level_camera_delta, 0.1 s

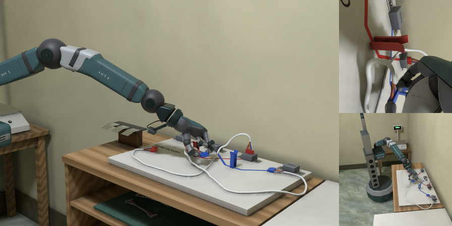R 118 450 1300, 36 73 -58, 85 -1 53, 13, tips 18 27 107, 17 66 108, 7 45 63. Base. Camera 505, 0 24 97, 100 -2 0

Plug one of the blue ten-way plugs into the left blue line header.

R504454507520514496487t502526485i505476486m500500500 B500500500
